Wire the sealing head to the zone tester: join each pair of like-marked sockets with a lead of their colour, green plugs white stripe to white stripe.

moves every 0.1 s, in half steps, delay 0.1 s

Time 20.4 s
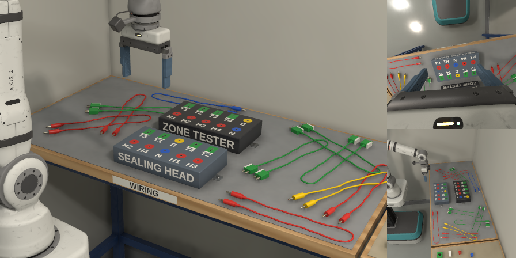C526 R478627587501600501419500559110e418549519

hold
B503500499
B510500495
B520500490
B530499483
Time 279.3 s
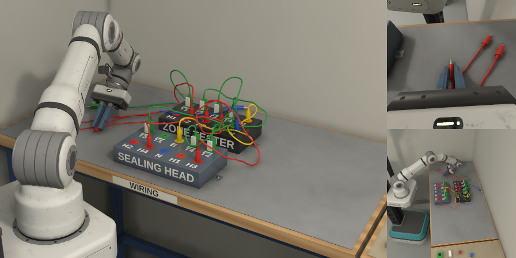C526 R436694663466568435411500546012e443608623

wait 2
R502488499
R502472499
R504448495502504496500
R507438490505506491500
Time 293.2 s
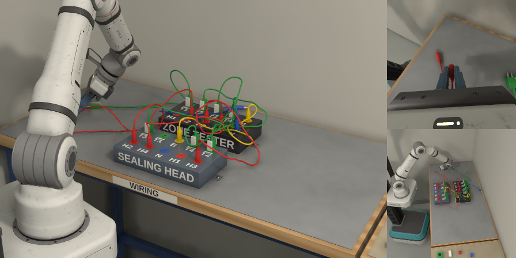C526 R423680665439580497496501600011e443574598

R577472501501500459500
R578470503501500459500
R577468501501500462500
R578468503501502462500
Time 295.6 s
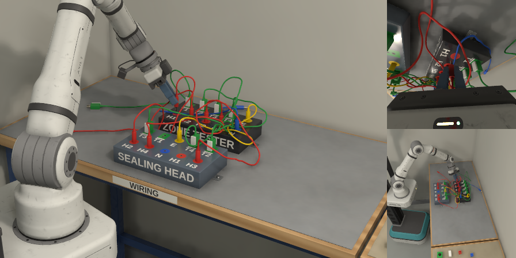C526 R494673666554584499501500600011e443571593

R500506503
R501514504
R500516503
R500510503
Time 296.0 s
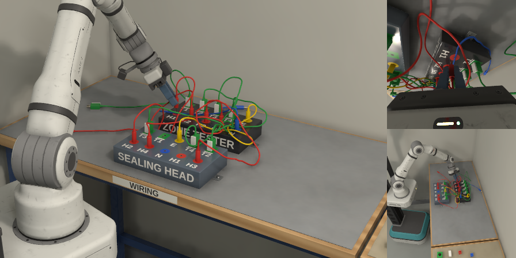C526 R494675667554584499501500600011e444572594

R502504509
R505502519
R507502525
R507500525
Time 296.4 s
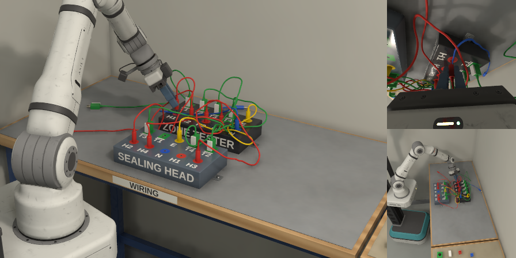C526 R495676669554584499501500600011e444573596

R507498525
R506500524
R501500504
R495498484
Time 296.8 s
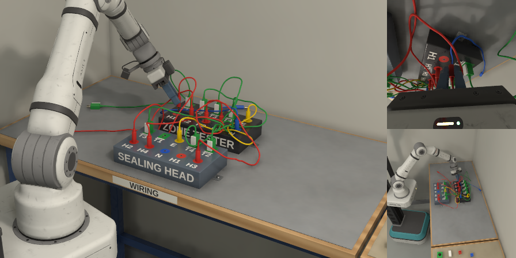C526 R496676674554584499501501600011e445577600

R494494472502500499500
R493494475
R495498484
hold
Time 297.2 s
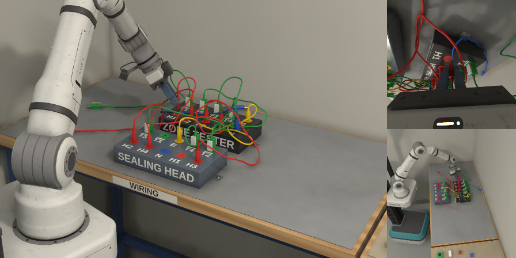C526 R495676670554584500501500600011e444574597

hold
hold
hold
R500502497498500501500
R500504500
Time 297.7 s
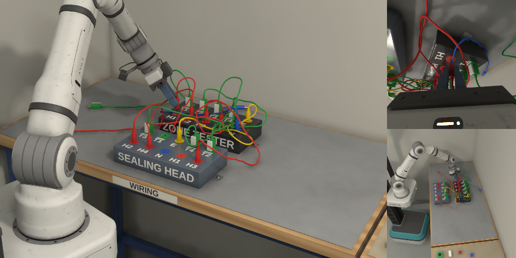C526 R495676669554584499501500600011e444573596

R500504510
R500502520
R501500524
R501500524
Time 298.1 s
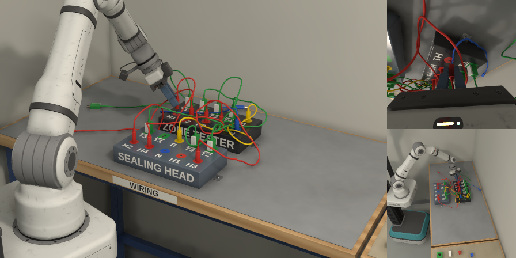C526 R495676671554584499502501600011e444575598

R502500526
R502500526
R501500524
R500500526
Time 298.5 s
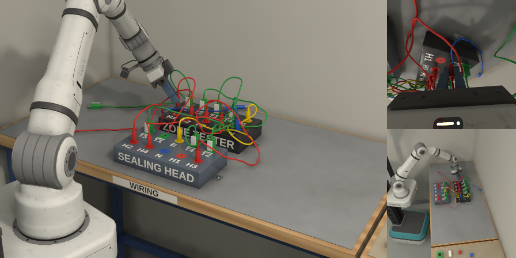C526 R495676676554584498502501600011e445578601

R500500526
R500500523
R502500516
R501500504
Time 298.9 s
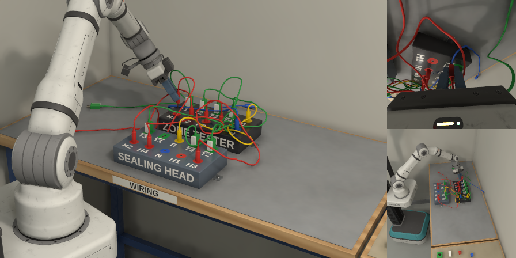C526 R495676681554584498502501600011e445581604

R499498486
R498498468
R497498454
R497498447
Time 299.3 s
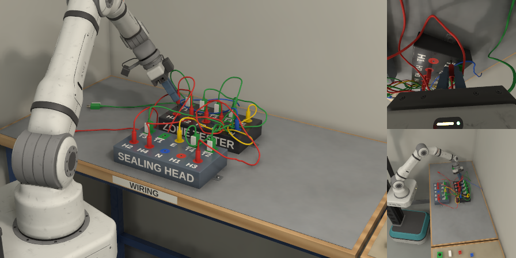C526 R495676679554584499501501600011e445580603

R497496454
R499496466
R499498483
hold
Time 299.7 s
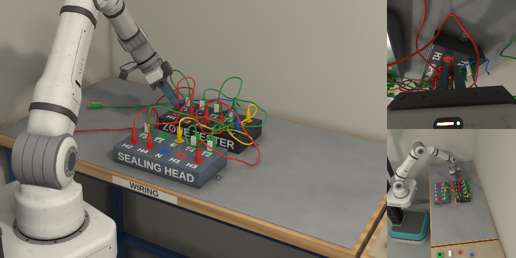C526 R495676670554584499501500600011e444574597

hold
hold
hold
hold
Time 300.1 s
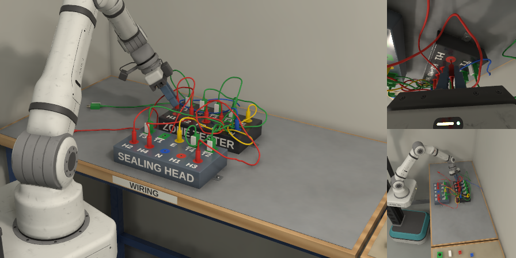C526 R495676669554584499501501600011e444574596

hold
R500504497503500500500
R500508497506500498500
R500508497
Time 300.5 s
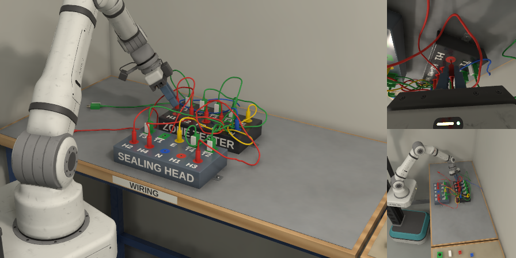C526 R495676669554584499501500600011e444574596

R500508500
hold
hold
hold
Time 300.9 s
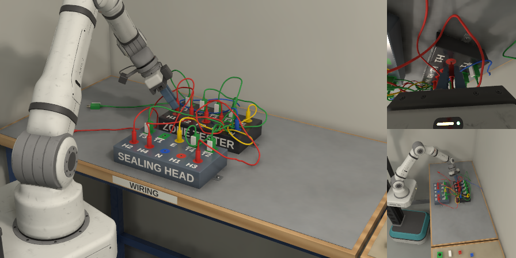C526 R495678669555584501501498600011e444574596

R500514500
R500526500
R502530499
R504526499
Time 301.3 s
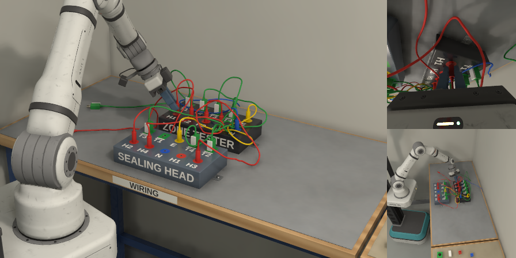C526 R495680669555583501501498600011e444574597

R504522499
R504518499
R502508499
R502498499
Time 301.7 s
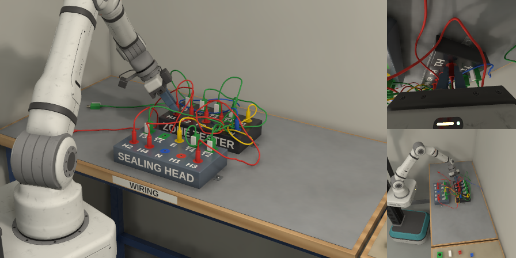C526 R495680669556583501501498600011e444575598

R500496500
hold
hold
R500500500
R500504500500500500515
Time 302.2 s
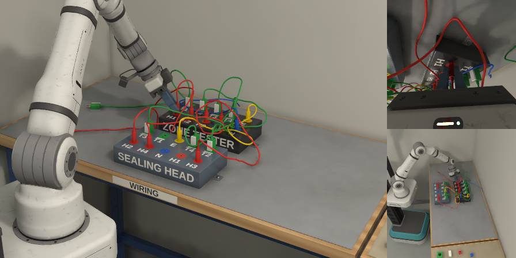C526 R495680669555584501501498600011e444575598

R500506500
hold
hold
hold
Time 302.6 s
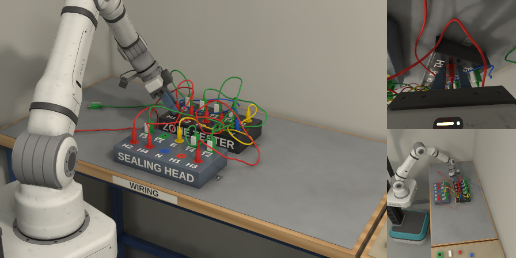C526 R495681669554584501501498600026e445575598

hold
R492482499
R482460499
R470436498
